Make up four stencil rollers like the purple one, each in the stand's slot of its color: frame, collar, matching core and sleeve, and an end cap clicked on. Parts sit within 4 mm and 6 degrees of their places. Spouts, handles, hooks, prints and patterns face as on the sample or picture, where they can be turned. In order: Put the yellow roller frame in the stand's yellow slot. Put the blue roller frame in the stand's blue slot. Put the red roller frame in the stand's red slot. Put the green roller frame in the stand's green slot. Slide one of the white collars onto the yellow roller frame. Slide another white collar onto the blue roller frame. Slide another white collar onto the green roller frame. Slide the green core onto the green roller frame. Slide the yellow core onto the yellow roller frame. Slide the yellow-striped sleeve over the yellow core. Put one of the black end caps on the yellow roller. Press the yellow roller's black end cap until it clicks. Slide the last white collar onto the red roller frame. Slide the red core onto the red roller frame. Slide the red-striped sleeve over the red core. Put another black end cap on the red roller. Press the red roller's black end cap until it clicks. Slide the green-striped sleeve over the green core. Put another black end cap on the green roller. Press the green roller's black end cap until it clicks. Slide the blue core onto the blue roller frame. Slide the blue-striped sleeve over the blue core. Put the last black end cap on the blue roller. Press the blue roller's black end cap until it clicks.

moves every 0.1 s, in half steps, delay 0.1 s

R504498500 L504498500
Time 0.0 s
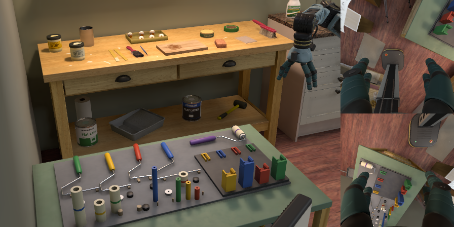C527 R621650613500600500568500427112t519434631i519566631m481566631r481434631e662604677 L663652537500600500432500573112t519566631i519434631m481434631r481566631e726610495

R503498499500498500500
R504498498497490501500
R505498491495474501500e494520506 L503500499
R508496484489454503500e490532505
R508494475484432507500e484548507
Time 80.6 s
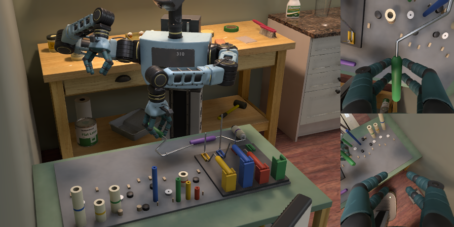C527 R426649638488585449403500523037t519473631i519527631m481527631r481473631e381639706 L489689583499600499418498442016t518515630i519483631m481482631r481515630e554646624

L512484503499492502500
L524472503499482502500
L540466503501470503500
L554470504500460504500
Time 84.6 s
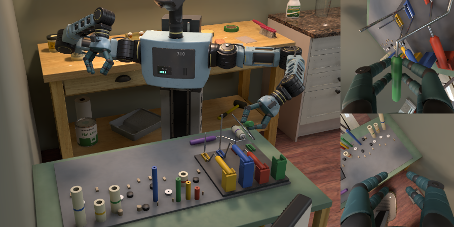C527 R427648638488585448403500523037t519473631i519527631m481527631r481473631e381639706 L573683586422554468562569464016t518515630i519483631m481482631r481515630e631651679

L549522504521486543500
L549524504521488543500
L547528503521490543500
L547530503520492545500
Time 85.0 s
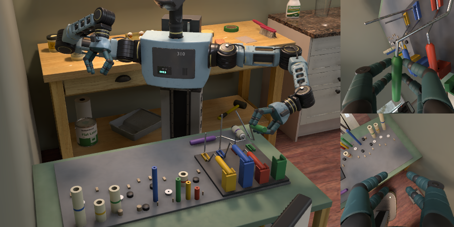C527 R427648638488585448403500523037t519473631i519527631m481527631r481473631e381639706 L582686586413537466546586478016t518516630i519483630m481483631r481515630e631652680

L547534503520494545500
L547538503520494545500
L547546503521496543500
L543554502519498542500
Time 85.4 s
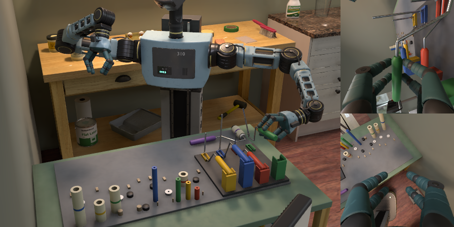C527 R427648638488585448403500523037t519473631i519527631m481527631r481473631e381639706 L590691587408518466522597490016t518516630i519483630m481483631r481515630e631654676

L533556503515500533500
L519552504509500520500
L507536504
L501518503
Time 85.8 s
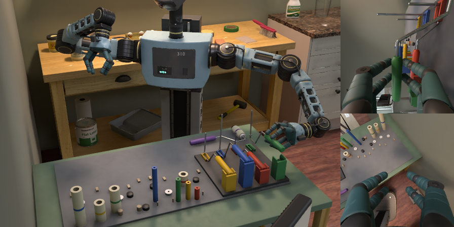C527 R427648638488585448403500523037t519473631i519527631m481527631r481473631e381639706 L596700587406502466503600500016t518516630i519483630m481483630r481515630e628660669

hold
hold
hold
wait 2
L496496502
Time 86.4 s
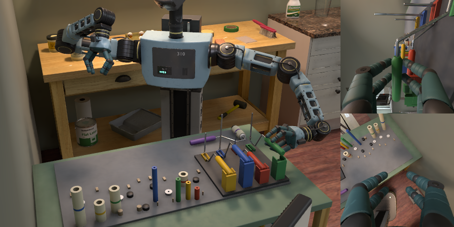C527 R427648638488585449403500523037t519473631i519527631m481527631r481473631e381639706 L596703587406502466502600501016t518516630i519483630m481483630r481515630e627662667

hold
hold
hold
L494504499501500503500
L490510497
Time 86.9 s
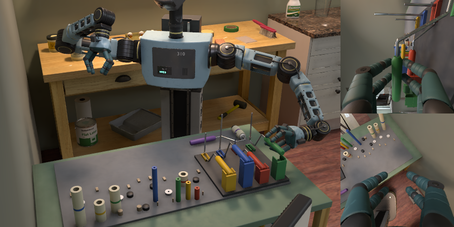C527 R427648638488585448403500523037t519473631i519527631m481527631r481473631e381639706 L596702587406502466502600501016t518516630i519483630m481483630r481515630e627661668

L490516494
L493518496502502501500
L497518498
L498516499
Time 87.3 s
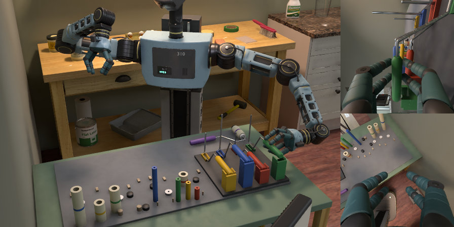C527 R427648638488585448403500523037t519473631i519527631m481527631r481473631e381639706 L595705586406501467500600501016t518516630i519483630m481483630r481515630e626663666

L499514497
L500512500e493500489
L500512500
L499510502
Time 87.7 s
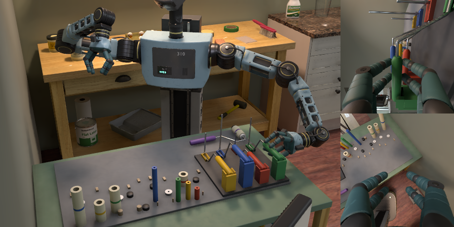C527 R427648638488585448403500523037t519473631i519527631m481527631r481473631e381639706 L595708585406501467500600502016t518516630i519483630m481483630r481515630e625665664

L499508502
Lt500490496r500482492
hold
hold
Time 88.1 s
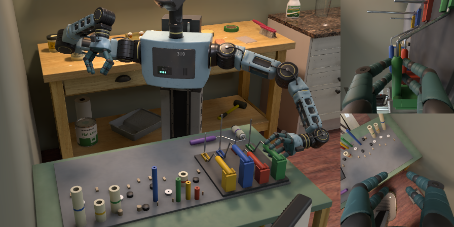C527 R427648638488585448403500523037t519473631i519527631m481527631r481473631e381639706 L595709585406501467500600502016t518516630i519483630m481483630r481515630e625665662

Lt500492497i500513495m500515494r500486494
L501498503t500497499i500505498m500505498r500495498
Lt500501500i500499500m500499500r500501500
L502498504t500503500i500497500m500497500r500503500
L505498503t500505500i500495500m500495500r500505500
L510498506t500508500i500492500m500492500r500508500
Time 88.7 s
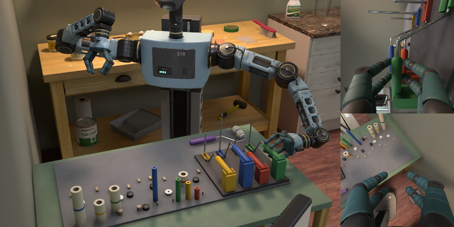C527 R427648638488585448403500523037t519473631i519527631m481527631r481473631e381639706 L595709585406501467500600502021t518518631i519481630m481480631r481518631e625665662

L520498510i500495500m500495500
L531498514
L539498516
L543496519
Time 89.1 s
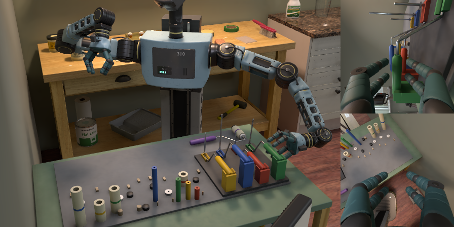C527 R427648638488585448403500523037t519473631i519527631m481527631r481473631e381639706 L599709587406501467500600502034t518526631i519475630m481475631r481525631e624665662

L539488516
L533474515
L514446515
L493416519
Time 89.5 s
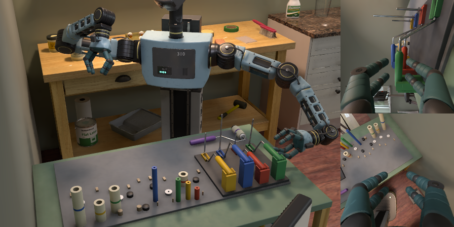C527 R427648638488585449403500523037t519473631i519527631m481527631r481473631e381639706 L605707589406501467500600502034t518526631i519475630m481475631r481525631e625666663

L468398530
L449390542
L437392551
L430392554
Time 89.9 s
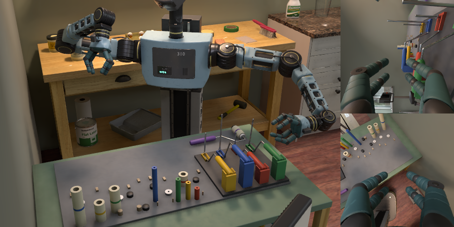C527 R427648638488585449403500523037t519473631i519527631m481527631r481473631e381639706 L600691593406501467500600502034t518526631i519475630m481475631r481525631e630657674

L428396555
L425396555
L427398556
L427396556e494472580
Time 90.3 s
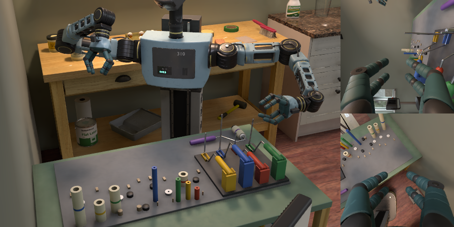C527 R427648638488585449403500523037t519473631i519527631m481527631r481473631e381639706 L589674602406501467501600502034t518526631i519475630m481475631r481525631e632649690

L427398556e491480574
L427402556
L428414555
L431430552
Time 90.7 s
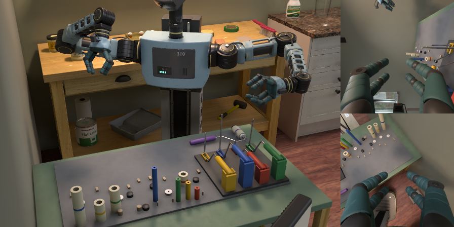C527 R427648638488585449403500523037t519473631i519527631m481527631r481473631e381639706 L577658611406501467501600502034t518526631i519475630m481475631r481525631e631644703

L449466539
L468498525
L486512512
hold
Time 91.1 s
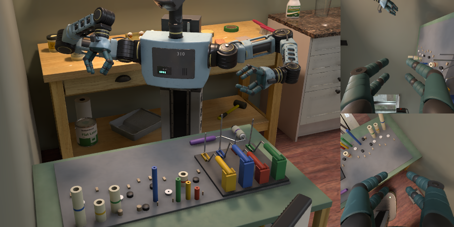C527 R427648638488585448403500523037t519473631i519527631m481527631r481473631e381639706 L569653616406501467501600502034t518526631i519475630m481475631r481525631e629642710

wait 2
L499500502
hold
B500499503
B500497511
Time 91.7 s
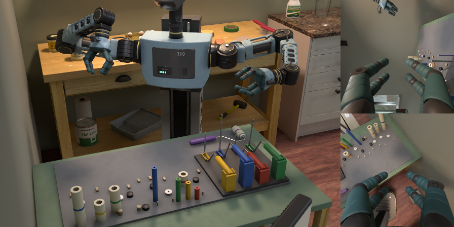C527 R427648638488585448403500523037t519473631i519527631m481527631r481473631e381639706 L568654617406501467500600502034t518526631i519475630m481475631r481525631e629642710

B500494522
B501492535
B501489546
B502486556
